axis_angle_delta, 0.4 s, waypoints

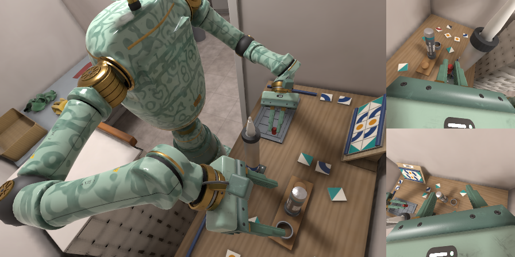R 535 -343 460, 69 28 -66, 38 -92 1, 71. L 468 -43 269, 8 -84 -54, -100 -10 0, 15. Base. Camera 546 -448 843, -48 43 -77, 85 46 -27

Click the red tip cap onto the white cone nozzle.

right position: 0.0 0.0 0.0
left position: -3.2 -2.4 11.8; rotation: 0.00 0.01 -1.00 21.2; gripper: 0.0
base: 0.0 0.0 0.0
